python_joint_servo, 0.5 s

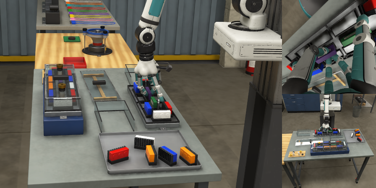R joints 1 42 123 -10 22 3, 441 -21 907, -12 -7 -99, 99 10 -12, 10, tips 0 -14 146, 99 -32 140, 7 10 146, -8 10 146, -99 -32 141. Torso joints 836. Base. Camera 696 1819 1583, -11 -93 -35, -99 10 5
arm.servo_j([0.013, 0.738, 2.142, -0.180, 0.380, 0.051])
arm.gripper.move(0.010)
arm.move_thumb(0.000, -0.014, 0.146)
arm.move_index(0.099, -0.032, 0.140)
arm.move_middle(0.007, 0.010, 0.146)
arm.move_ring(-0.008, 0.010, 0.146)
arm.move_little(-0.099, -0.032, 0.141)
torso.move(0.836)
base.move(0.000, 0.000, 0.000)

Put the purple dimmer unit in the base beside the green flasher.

arm.servo_j([0.060, 0.721, 2.243, -0.062, 0.161, -0.105])
arm.gripper.move(0.000)
arm.move_thumb(0.000, 0.002, 0.136)
arm.move_index(0.100, -0.032, 0.140)
arm.move_middle(0.003, -0.001, 0.139)
arm.move_ring(-0.003, -0.004, 0.138)
arm.move_little(-0.100, -0.033, 0.140)
